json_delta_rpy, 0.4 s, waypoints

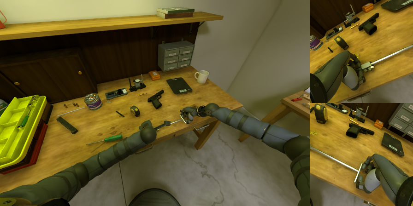R 579 -169 -4, -11 23 -97, 90 44 0, 11, tips 16 28 106, 18 65 107, 7 44 75, -9 40 66, -21 39 59. L 478 41 -6, 11 -20 -97, -89 -46 -1, 1, tips 16 -35 105, 19 -58 107, 7 -45 63, -10 -43 55, -22 -42 51. Head 3 46. Camera 129 3 615, 69 4 -72, 5 -100 0

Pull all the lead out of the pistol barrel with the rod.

{"right": {"position": {"x": -24.4, "y": 52.8, "z": -7.1}, "rotation": {"roll": 0.5, "pitch": 0.5, "yaw": 1.2}, "grip": 0.14, "thumb": {"thumb_x": 10.6, "thumb_y": -1.9, "thumb_z": 2.0}, "index": {"index_x": -0.1, "index_y": 0.9, "index_z": 1.6}, "middle": {"middle_x": 0.0, "middle_y": 0.1, "middle_z": 0.0}, "ring": {"ring_x": 0.0, "ring_y": 0.1, "ring_z": 0.0}, "little": {"little_x": 0.2, "little_y": -0.1, "little_z": 0.0}}, "left": {"position": {"x": 2.2, "y": -5.7, "z": -0.1}, "rotation": {"roll": -0.5, "pitch": 0.0, "yaw": -0.9}, "grip": 0.00, "thumb": {"thumb_x": 3.1, "thumb_y": -14.0, "thumb_z": -6.9}, "index": {"index_x": 2.9, "index_y": 15.1, "index_z": -8.8}, "middle": {"middle_x": 0.0, "middle_y": -0.1, "middle_z": 0.0}, "ring": {"ring_x": -0.2, "ring_y": -0.4, "ring_z": -0.3}, "little": {"little_x": 0.4, "little_y": 0.1, "little_z": 0.0}}}
